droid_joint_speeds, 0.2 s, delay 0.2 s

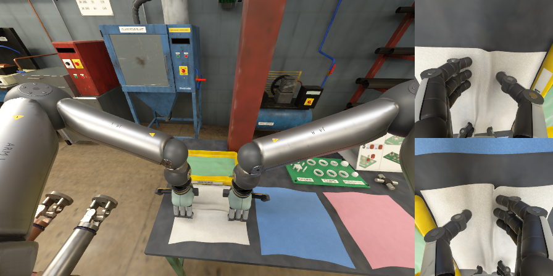R joints 114 19 -121 125 -60 1 10, 416 -75 8, 9 1 -100, -100 -3 -9, 36, tips 0 -30 145, 23 28 146, 0 24 146, -23 29 146. L joints 111 28 -117 129 -66 -2 9, 409 118 9, 10 0 -100, 100 2 10, 40, tips 0 30 145, 23 -28 146, 0 -28 147, -23 -30 147. Torso joints 652. Base. Head 6 37. Camera 139 9 561, 79 8 -61, 10 -100 0

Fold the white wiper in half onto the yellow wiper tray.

[-0.01, 0.01, -0.01, -0.06, 0.00, 0.02, -0.06, 0.72, 0.000, 0.000, 0.000, 0.000, 0.000, 0.000, 0.000, 0.016, 0.002, 0.000, 0.000, 0.000, 0.00, 0.00, 0.00, -0.06, 0.00, 0.02, -0.05, 0.68, 0.000, 0.000, 0.000, 0.000, 0.000, 0.000, 0.000, 0.005, 0.000, 0.000, -0.015, 0.000, 0.000, 0.000, 0.000, 0.00, 0.00, 0.00]
